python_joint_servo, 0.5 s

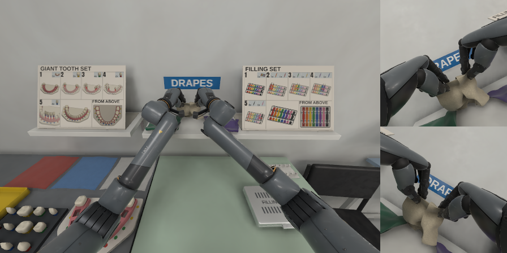R joints 54 27 -34 85 -2 -39 55, 786 -36 1219, 75 26 -61, 61 10 79, 0, tips 16 36 125, 24 51 125, 6 52 125, -14 43 56. L joints 49 13 -18 85 2 -38 37, 786 37 1219, 72 -35 -60, -62 5 -78, 0, tips 17 -34 124, 24 -51 125, 6 -51 125, -14 -43 57. Torso joints 672. Base. Head 0 30. Camera 141 0 1452, 87 0 -50, 0 -100 0
right.servo_j([0.950, 0.468, -0.591, 1.484, -0.038, -0.679, 0.961])
right.gripper.move(0.000)
right.move_thumb(0.016, 0.036, 0.125)
right.move_index(0.024, 0.051, 0.125)
right.move_middle(0.006, 0.052, 0.125)
right.move_ring(-0.014, 0.043, 0.056)
left.servo_j([0.864, 0.225, -0.318, 1.485, 0.033, -0.671, 0.641])
left.gripper.move(0.000)
left.move_thumb(0.017, -0.034, 0.124)
left.move_index(0.024, -0.051, 0.125)
left.move_middle(0.006, -0.051, 0.125)
left.move_ring(-0.014, -0.043, 0.057)
torso.move(0.672)
base.move(0.000, 0.000, 0.000)
head.move(0.001, 0.522)

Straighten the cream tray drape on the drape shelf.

right.servo_j([0.861, 0.479, -0.595, 1.601, -0.060, -0.731, 0.968])
right.move_thumb(0.019, 0.060, 0.116)
right.move_index(0.023, 0.041, 0.120)
right.move_middle(0.006, 0.042, 0.120)
right.move_ring(-0.013, 0.042, 0.057)
left.servo_j([0.759, 0.226, -0.333, 1.608, 0.017, -0.717, 0.643])
left.move_thumb(0.019, -0.056, 0.117)
left.move_index(0.023, -0.039, 0.120)
left.move_middle(0.006, -0.041, 0.119)
left.move_ring(-0.013, -0.043, 0.057)
